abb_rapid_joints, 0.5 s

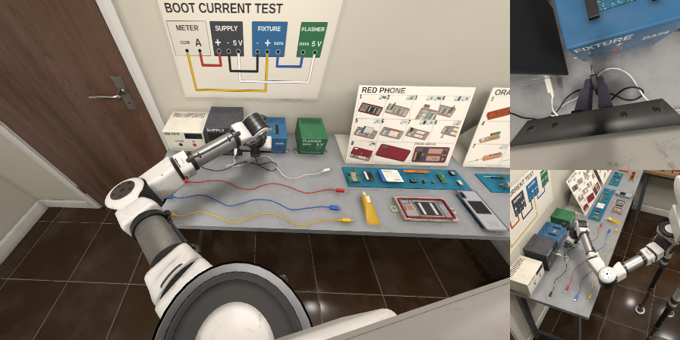R joints -39 78 87 109 -59 -82 -53, 791 -153 50, 42 -11 -90, -28 -96 -1, 11. Torso joints 626. Camera 246 -18 595, 64 -15 -76, -24 -97 0
MoveAbsJ [-38.9,78.0,86.6,108.9,-58.7,-81.8,-53.0], vmax, fine, tool0;
g_MoveTo 10.8;
Set_torso [626.4];

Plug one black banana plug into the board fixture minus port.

MoveAbsJ [-38.1,77.9,86.5,107.8,-58.3,-81.4,-52.7], vmax, fine, tool0;
g_MoveTo 0.0;
